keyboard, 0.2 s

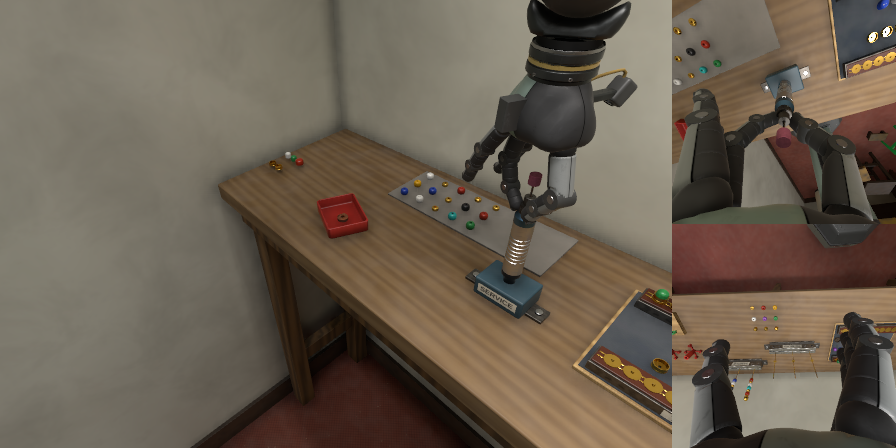R 422 186 -83, 0 100 0, -67 0 74, 126, tips 0 -75 145, 23 74 147, 0 74 147, -23 74 147. L 192 287 386, -1 100 1, 25 1 -97, 7, tips 0 13 144, 23 -84 143, 0 -12 145, -23 -82 144. Base. Camera 442, -5 61 79, 100 7 0

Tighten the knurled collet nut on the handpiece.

L> d3 x7 thumb 0 8 5 index 0 1 1 middle 0 -11 9
